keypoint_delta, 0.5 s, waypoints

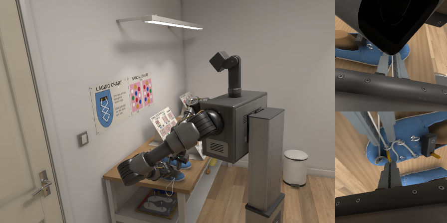R 16 775 1466, -14 95 28, -86 -26 44, 2. L -17 773 1405, 22 54 81, 87 26 -41, 13. Base. Camera 852, -2 25 97, 100 7 0

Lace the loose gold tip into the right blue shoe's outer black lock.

R517491535474503460482505456 L526470544478542471478542472 B500500500
